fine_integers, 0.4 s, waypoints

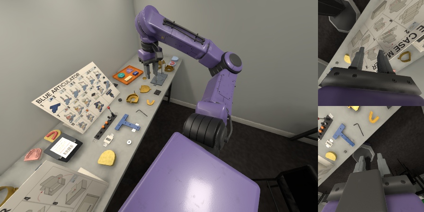R 401 -402 352, 1 0 -100, -29 -96 0, 35. L 335 283 298, 0 1 -100, 70 71 1, 37. Base. Head -53 52. Camera 95 -60 673, 37 -49 -79, -80 -60 0
40123,-40222,35174,-31067,4563,-103,3528,33486,28263,29831,-11848,-29066,-123,3726,0,0,0,-9237,9051

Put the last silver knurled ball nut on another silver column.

40126,-40229,35168,-31060,4560,-103,3528,31467,13397,23067,-6242,-30816,-17,3726,-3,0,-5,-9235,9051
